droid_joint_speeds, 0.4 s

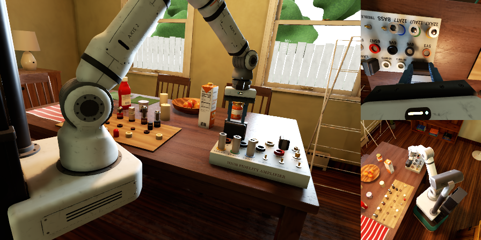R joints 12 30 101 0 49 -46, 583 -107 149, 0 0 -100, -57 82 0, 41. Torso joints 437. Base. Camera -117 -536 400, 65 69 -32, 74 -67 6

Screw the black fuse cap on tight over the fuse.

[-0.42, -0.21, 0.36, -0.02, -0.15, 0.18, 0.62, 0.000, 0.000, 0.000, 0.000]
